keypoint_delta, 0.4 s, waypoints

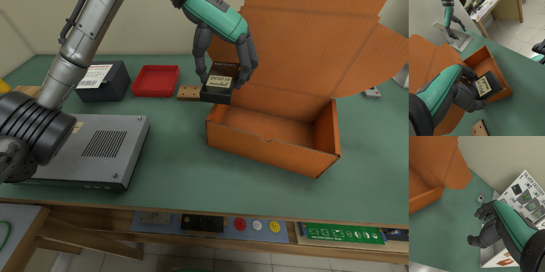R 402 184 183, 0 100 0, 12 0 99, 52, tips 15 13 124, 21 80 125, 4 80 125, -12 81 121, -28 82 109. L 28 192 297, 3 100 0, -96 3 28, 51, tips 16 -12 124, 21 -77 125, 4 -77 125, -13 -77 122, -27 -77 109. Base. Head 7 34. Camera 335, -3 78 63, 100 3 0

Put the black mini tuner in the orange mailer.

R500500500500500505499500496t500500500i500501500r500500500l500500500 L563516490516499502484500497t499476496i500513498m499507498r500503500l500501500 B500500500 E500500
